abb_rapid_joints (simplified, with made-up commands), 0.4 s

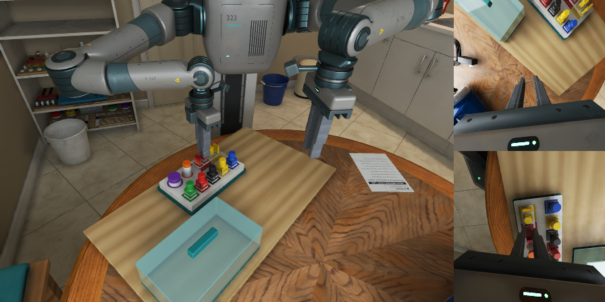R joints 76 46 -84 132 81 -93 150, 449 -195 852, 0 1 -100, 91 42 0, 18. L joints 106 17 -103 82 106 -84 153, 660 45 999, 0 0 -100, -100 0 0, 24. Torso joints 655. Camera 1129 -252 1382, -78 15 -61, 17 99 3
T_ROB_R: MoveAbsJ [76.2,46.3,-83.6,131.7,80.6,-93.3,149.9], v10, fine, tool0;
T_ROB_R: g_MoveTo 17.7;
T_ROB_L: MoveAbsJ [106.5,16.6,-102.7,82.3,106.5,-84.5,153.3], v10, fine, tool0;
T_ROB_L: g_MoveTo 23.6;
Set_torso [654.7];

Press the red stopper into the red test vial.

T_ROB_R: MoveAbsJ [75.4,46.0,-84.2,131.1,79.5,-93.2,149.8], v20, fine, tool0;
T_ROB_R: g_MoveTo 0.0;
T_ROB_L: MoveAbsJ [106.4,16.6,-102.7,82.0,106.5,-84.5,153.1], v10, fine, tool0;
